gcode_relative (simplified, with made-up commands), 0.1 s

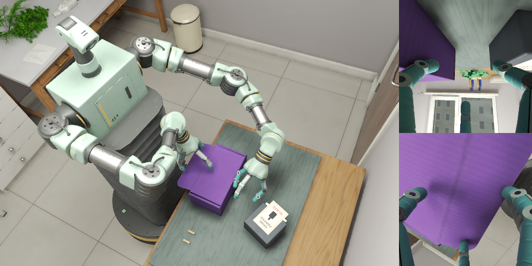R 365 81 119, 33 4 -94, -94 5 -33, 127, tips 0 -72 146, 62 33 147, -64 33 147. L 596 61 122, -7 -76 -64, 89 24 -38, 93, tips 0 55 147, 47 -27 147, -48 -27 147. Base. Camera 854 -365 1314, -39 39 -83, 80 59 -10

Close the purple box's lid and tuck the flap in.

T1 G91 G1 X-2.2 Y-0.8 Z0.7 A1.7 B0.0 C-0.5 S125.8
T1 M100 (index) 0.3 1.6 0.1
T1 M100 (middle) 1.1 3.0 -0.3
T2 G91 G1 X0.0 Y0.0 Z0.0 A0.0 B0.0 C0.0 S95.1
